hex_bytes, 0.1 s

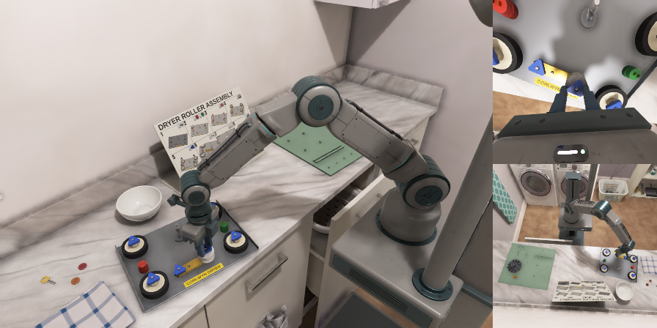R -146 756 645, 0 100 1, 44 -1 90, 30. Base. Camera 821, -2 59 81, 100 4 0

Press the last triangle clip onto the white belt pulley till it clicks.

8017FE829800800800FFF800800800
